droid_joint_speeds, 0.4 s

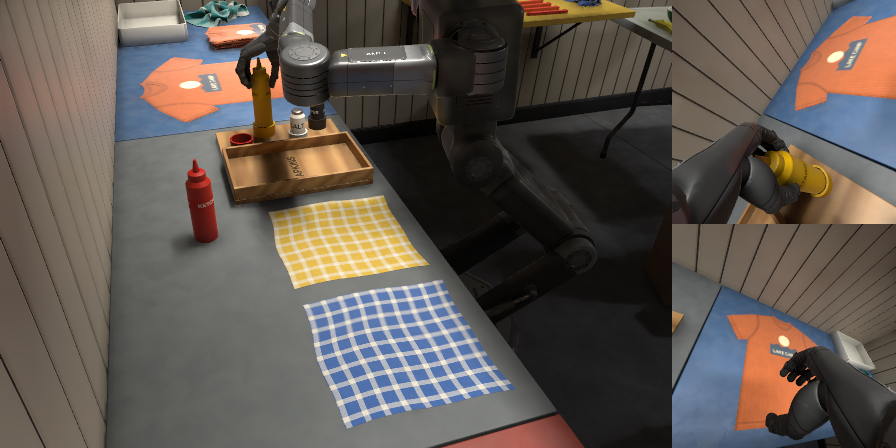R joints 92 87 -62 122 -103 85 -136, 414 -399 241, 0 1 -100, 98 -18 0, 54, tips 15 12 124, 21 81 126, 4 81 125, -12 82 122, -28 84 109. L joints 92 4 -80 94 52 -89 71, 485 -118 157, 0 0 -100, -96 27 0, 40, tips 15 -20 124, 21 -74 126, 4 -75 125, -12 -68 122, -28 -71 110. Torso joints 239. Base. Camera 347 1273 688, -3 -82 -57, -100 4 0

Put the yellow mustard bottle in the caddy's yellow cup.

[0.00, 0.00, 0.00, 0.00, 0.00, 0.00, 0.00, 0.43, 0.000, 0.000, 0.000, 0.000, 0.000, 0.000, 0.000, 0.000, 0.000, 0.000, 0.000, 0.000, 0.000, 0.000, 0.000, -0.09, 0.01, -0.06, 0.01, -0.09, 0.06, 0.03, 0.74, 0.000, 0.000, 0.000, 0.000, 0.000, 0.000, 0.000, 0.000, 0.000, 0.000, 0.000, 0.000, 0.000, 0.000, 0.000, 0.000, 0.000, 0.000, 0.000]
